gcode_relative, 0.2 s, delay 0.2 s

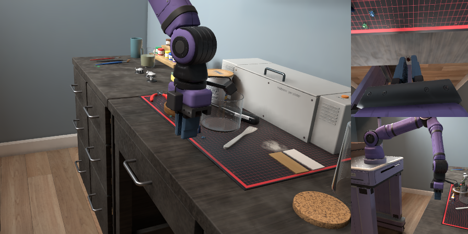R 811 -280 63, -1 0 -100, 14 -99 0, 13. Camera 482 -889 358, 41 84 -36, 90 -42 5

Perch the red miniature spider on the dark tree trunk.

G91 G1 X30.0 Y33.2 Z29.0 A-0.1 B-0.5 C10.9 S10.4
